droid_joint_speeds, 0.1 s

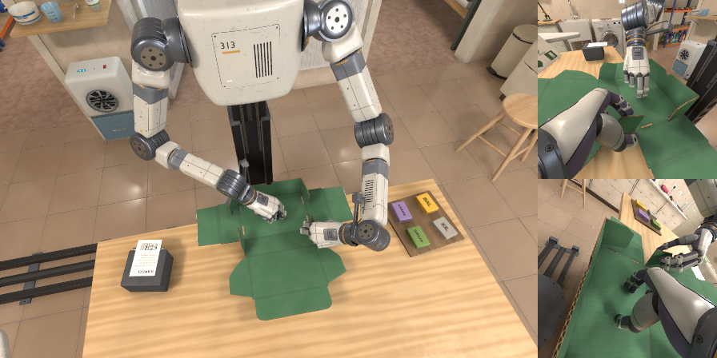R joints -1 23 -47 109 30 -57 -26, 309 -3 817, 0 0 -100, 33 94 0, 54, tips 15 14 124, 24 85 125, 6 81 125, -10 40 65, -21 39 58. L joints 29 23 -38 67 84 -97 -60, 404 134 866, -57 -1 -82, 4 100 -5, 36, tips 15 -19 125, 24 -69 126, 6 -72 126, -10 -40 66, -21 -39 60. Torso joints 846. Base. Camera 804 -64 1762, -56 8 -82, 19 98 -4

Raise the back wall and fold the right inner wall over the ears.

[0.00, 0.00, 0.00, 0.00, 0.00, 0.00, 0.00, 0.41, 0.000, 0.000, 0.000, 0.000, 0.000, 0.000, 0.000, 0.000, 0.000, 0.000, 0.000, 0.000, 0.000, 0.000, 0.000, 0.00, 0.00, 0.00, 0.00, 0.00, 0.00, 0.00, 0.72, 0.000, -0.017, 0.000, 0.000, 0.020, 0.000, -0.001, 0.020, 0.000, 0.000, 0.000, 0.000, 0.000, 0.000, 0.000, 0.000, 0.000, 0.000, 0.00]
